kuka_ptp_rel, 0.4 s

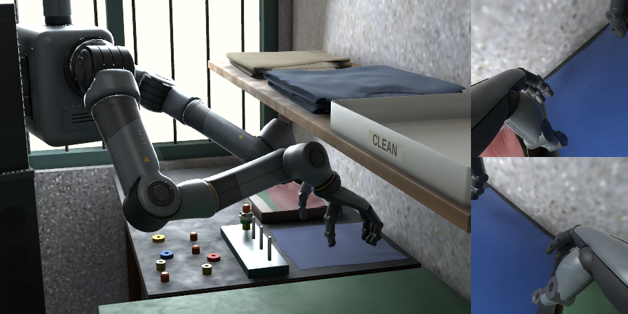R joints -4 38 -2 106 20 -63 30, 533 -435 51, 2 -1 -100, 96 -29 2, 66, tips 17 5 124, 27 88 125, 6 88 124, -16 89 121. L joints 70 -10 -86 46 36 -52 71, 589 -253 47, 1 0 -100, -94 35 -1, 66, tips 17 -6 124, 27 -88 125, 6 -88 125, -16 -89 121. Torso joints 633. Base. Camera -443 -1588 633, 49 83 -26, 86 -51 -1

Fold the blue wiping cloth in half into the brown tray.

R: PTP_REL {A1 -0.86, A2 -1.19, A3 -0.85, A4 -1.63, A5 -1.80, A6 2.35, A7 0.54}
R: GRIP(66.6)
L: PTP_REL {A1 0.99, A2 -2.47, A3 -5.42, A4 -4.94, A5 3.97, A6 4.31, A7 1.05}
L: GRIP(66.3)
SET_torso({t1 -2.1})
